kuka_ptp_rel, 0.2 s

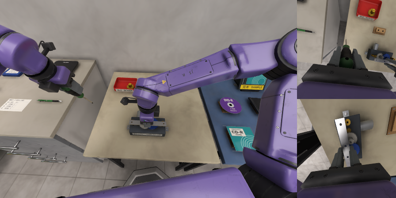R joints 130 25 62 123 97 77 -18, 352 -40 110, -1 0 -100, 98 -20 -1, 22. L joints 153 60 51 119 83 94 11, 460 235 254, 31 -7 -95, -20 -98 0, 35. Torso joints 666. Base. Head -8 52. Camera 124 -11 575, 61 -9 -79, -15 -99 0

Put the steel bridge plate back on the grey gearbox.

R: PTP_REL {A1 -0.36, A2 -0.01, A3 -0.52, A4 -0.52, A5 -0.63, A6 -0.39, A7 -0.75}
R: GRIP(0.0)
L: PTP_REL {A1 0.10, A2 0.09, A3 0.00, A4 0.12, A5 -0.04, A6 0.05, A7 0.04}
L: GRIP(25.5)
